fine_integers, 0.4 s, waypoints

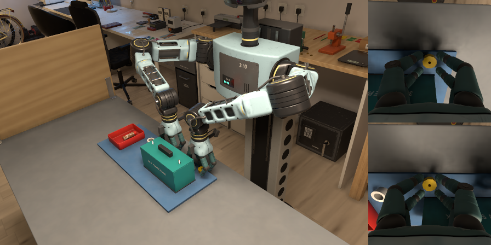R 398 -84 33, 0 0 -100, -3 100 0, 20, tips 19 -18 131, 19 18 131, -19 18 131, -19 -18 131. L 396 86 33, 0 0 -100, -3 100 0, 24, tips 19 21 131, 19 -20 131, -19 -21 131, -19 21 131. Base. Camera 916 725 753, -49 -68 -53, -78 62 -8
39770,-8398,3280,-476,31385,15,1970,1892,-1808,13112,1857,1782,13078,-1857,1800,13076,-1857,-1792,13081,39557,8607,3308,413,-31378,-63,2442,1855,2054,13134,1857,-2008,13113,-1857,-2129,13147,-1857,2112,13113,0,0,0

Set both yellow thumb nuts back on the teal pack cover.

39768,-8441,2841,-476,31358,31,1963,1892,-1815,13040,1857,1761,13083,-1857,1778,13081,-1857,-1777,13086,39532,8596,2912,407,-31404,-45,1138,1855,1647,13043,1857,-1564,12974,-1857,-1561,12985,-1857,1627,12989,-2,-1,0
